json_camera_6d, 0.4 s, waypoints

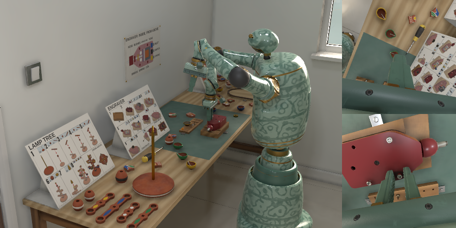R 225 24 2588, -1 92 39, -46 34 -82, 18. L 98 -121 2175, -24 94 23, -95 -27 13, 0. Base. Camera 1079, 1 -93 -38
{"right": {"position": [0.225, 0.024, 2.588], "rotation": [0.886, 0.187, -0.425, -0.464, 0.343, -0.817], "gripper": 0.018}, "left": {"position": [0.098, -0.121, 2.175], "rotation": [-0.183, 0.192, -0.964, -0.954, -0.273, 0.127], "gripper": 0.000}, "base": [0.000, 0.000, 0.000]}

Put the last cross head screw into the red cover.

{"right": {"position": [0.226, 0.018, 2.585], "rotation": [0.886, 0.186, -0.425, -0.464, 0.343, -0.817], "gripper": 0.017}, "left": {"position": [0.098, -0.121, 2.175], "rotation": [-0.183, 0.191, -0.964, -0.954, -0.273, 0.127], "gripper": 0.000}, "base": [0.000, 0.000, 0.000]}
